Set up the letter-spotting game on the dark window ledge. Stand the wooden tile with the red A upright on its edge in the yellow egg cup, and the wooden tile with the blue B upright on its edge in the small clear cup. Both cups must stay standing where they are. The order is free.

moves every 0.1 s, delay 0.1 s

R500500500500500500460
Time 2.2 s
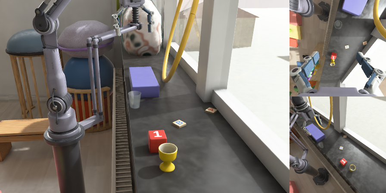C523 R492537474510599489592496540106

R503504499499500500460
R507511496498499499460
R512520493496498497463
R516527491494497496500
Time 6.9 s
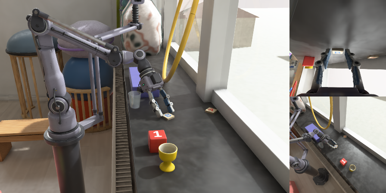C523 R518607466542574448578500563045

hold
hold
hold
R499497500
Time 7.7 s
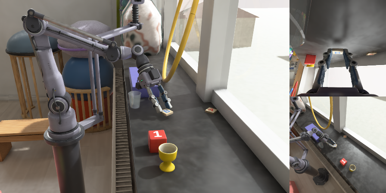C523 R516602468543575450579496562035

R492481504517511489500
R491482504519513487500
R490483504521515487500
R490485504523515488500
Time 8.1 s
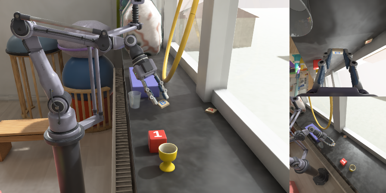C523 R512594470548579463585468542035

R490487505523515489500
R490489505523515490500
R489490506523515492500
R488492506524516493500
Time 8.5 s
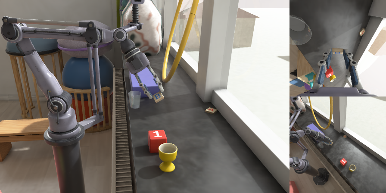C523 R508589472554582480584446506035

R488493506524516493500
R488494507524515494500
R487495507524515495500
R487496507525515496500
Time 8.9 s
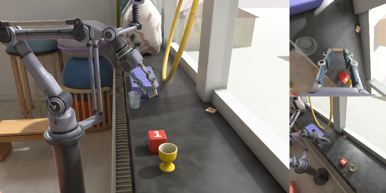C523 R503585475559581497576444466035

R487497508525514497500
R486497508525514498500
R486498508524514499500
R486498509523513499500
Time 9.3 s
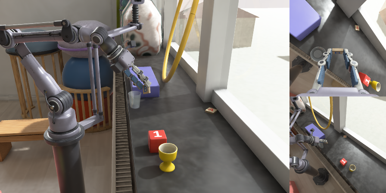C523 R497584478563577513562461432035

R487499509521511500500
R488499508519509501500
R488499507517508501500
R489499507514506501500
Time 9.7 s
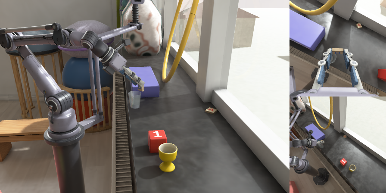C523 R491583481566571526549485414035

R490500507511505501500
R492502505508504501500
R494504504504502501500
R497504502
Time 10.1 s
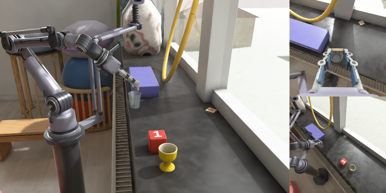C523 R487584484567567531543499410035

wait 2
R500500500
hold
R500500500501500500500
hold
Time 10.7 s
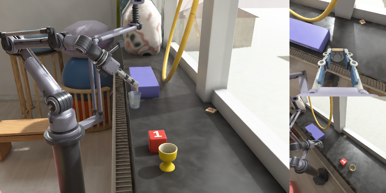C523 R486585484567567532543500410035

R500500500500500500500
hold
R499503500
R497508499
R497512499
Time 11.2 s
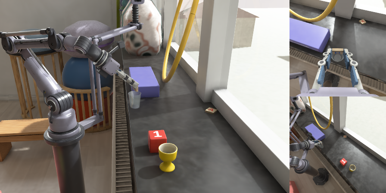C523 R486585484567567532543500410035

R499515499499500500500
R500513500
R500510500
R499506500
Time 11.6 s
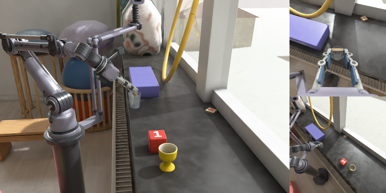C523 R486591484567567531543499410035

hold
R500501500
hold
hold
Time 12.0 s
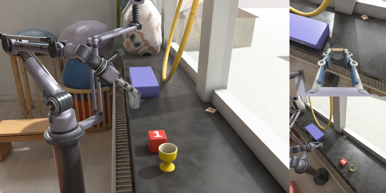C523 R485593484567567531543499410035

R500499500500500500515
hold
hold
hold
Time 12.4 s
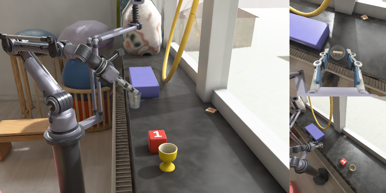C523 R485592484567567531543499410050

R501496500
R501487500
R508484498503502502500
R520487495509507504500
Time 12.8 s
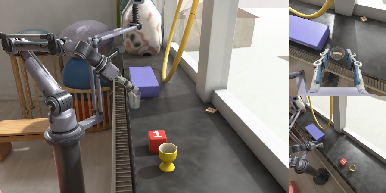C523 R486589484567568531543500410050

R528493494515512507500
R531498493519515510500
R531502493520517511500
R530503493521518512500
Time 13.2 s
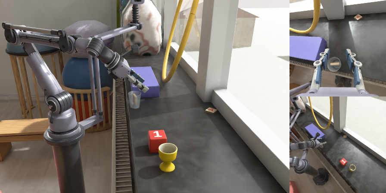C523 R498586481564568535524526406050

R527504494522519512500
R525504494521519512500
R524503494521518513500
R523503495521518513500
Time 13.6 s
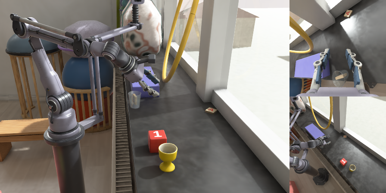C523 R510588479562568539491556418050

R523503495520519514500
R523503495520518514500
R522503495520518514500
R522503495520518515500
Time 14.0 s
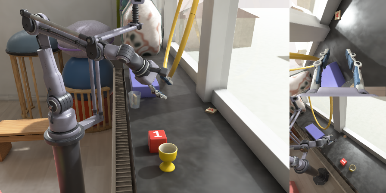C523 R520589477559567544458573446050

R522504495520518515500
R522503495520519515500
R522503495519519516500
R522503495519518516500
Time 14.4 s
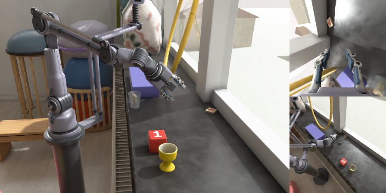C523 R530591475556567549431570484050

R523504494519518516500
R524504494519518516500
R525504495518518517500
R525504495518517517500
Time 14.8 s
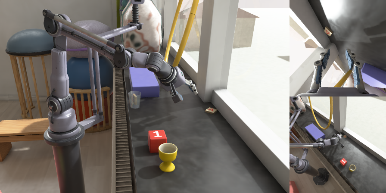C523 R540592472553566553416550522050

R525504494517516516500
R525504494515516515500
R523505496513514513500
R522505497511511511500
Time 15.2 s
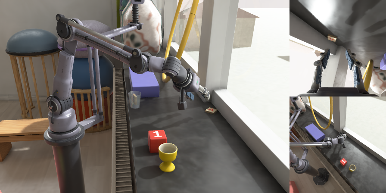C523 R551594470550565556417520551050

R520506497510509510500
R517508498508508508500
R513509500505505505500
R508509502
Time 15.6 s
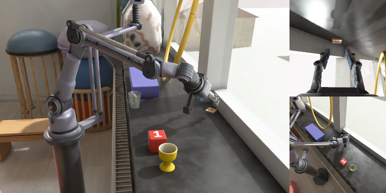C523 R559597469549564559423501563050

R503507502
hold
hold
hold
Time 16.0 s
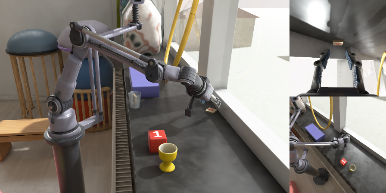C523 R561599470549564559423500564050

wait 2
R501506501500501500495
R502511502
R502514502
R501514501
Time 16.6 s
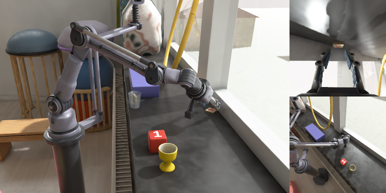C523 R561603470549564559423500564045

R501511500
R500507500
R500504500
R500502500499500500500
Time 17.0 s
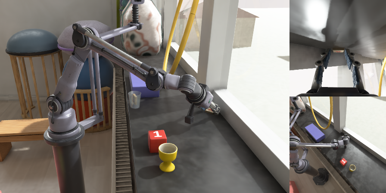C523 R561607470549564559423500564045

R500500500
hold
R500500500500500500479
hold
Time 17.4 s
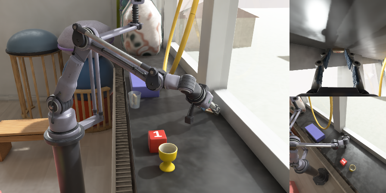C523 R561607470549565558423500564044

hold
hold
R500499500
R498493498
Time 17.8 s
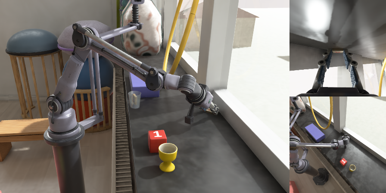C523 R561607470549564558423500564035

R497485495
R494478490496499499500
R489474484490497497500
R483475474483494496500
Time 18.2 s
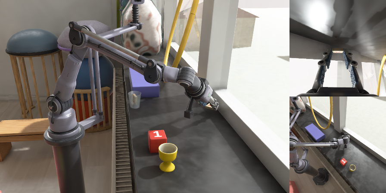C523 R559600467549567556423504563035

R477479465478492496500
R475485462475491496500
R476489463474490496500
R478492464473489497500
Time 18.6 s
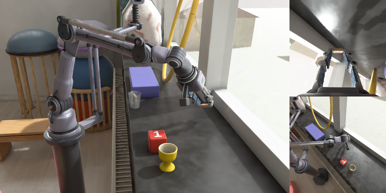C523 R550591452548579537417529547035

R479493466473488498500
R479494468473488499500
R479494469473488501500
R480494469473488502500
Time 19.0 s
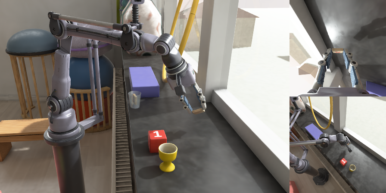C523 R540588437546588511412544516035

R480494469473487503500
R480495468474487504500
R479495468474488505500
R479495467474488506500
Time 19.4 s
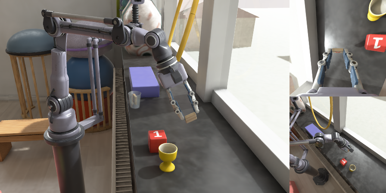C523 R532586423543589484410540481035

R479495467476489507500
R480495468478491508500
R480495468480492508500
R481496470484493507500
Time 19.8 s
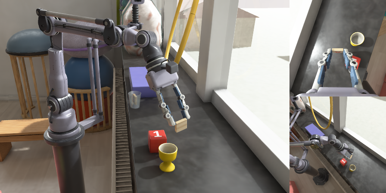C523 R523583409538583460412519456035

R483497473487494506500
R485498477489496505500
R488499481492497503500
R492502487496498502500
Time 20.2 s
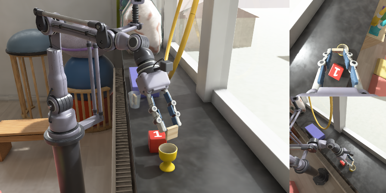C523 R515582398535577447415502447035

R496504493
R499503497
hold
hold
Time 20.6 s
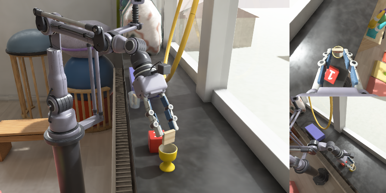C523 R514583395535577446416500446035

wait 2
R499506499499500500500
R499512497
R499514498
R500514499
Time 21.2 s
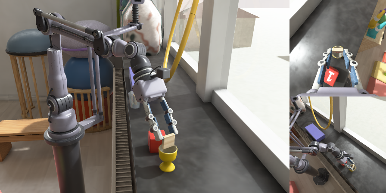C523 R514587394535576445416500446035

R500512500
R500508500
R500504500
hold
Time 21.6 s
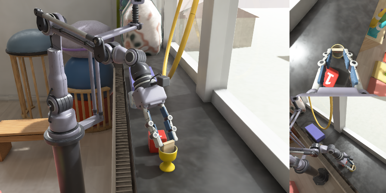C523 R514591394535576445416500446035

hold
hold
R500500500500500500521
hold
hold
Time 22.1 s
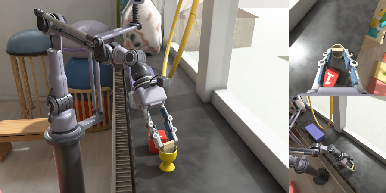C523 R514591394535576446416500446040

hold
R500495500
R500487501
R497479504
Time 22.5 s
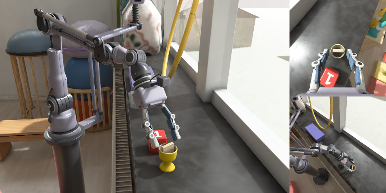C523 R514590394535576446416500446056

R492473509
R488471514
R486472517
R486476517
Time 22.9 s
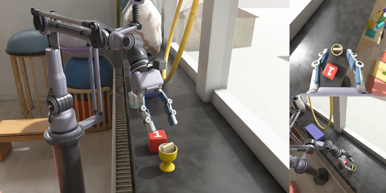C523 R511580398535576446416500446056

R487481515
R490485512
R493489509
R496493505
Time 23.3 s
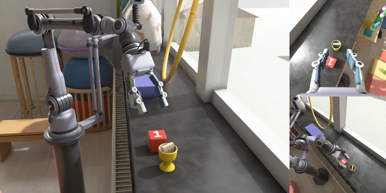C523 R505571404535576446416500446056

R498497502
hold
hold
hold
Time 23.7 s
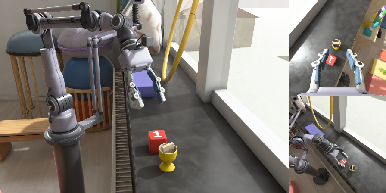C523 R504569406535576446416500446056

hold
hold
hold
hold
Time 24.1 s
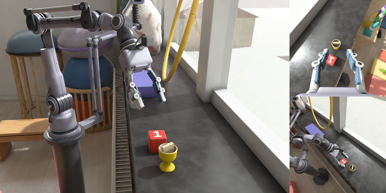C523 R504569406535576446416500446056

hold
hold
hold
hold
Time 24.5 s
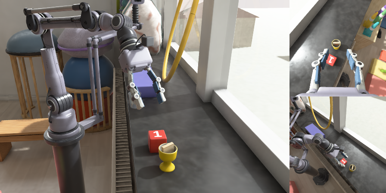C523 R504569406535576446416500446056

done
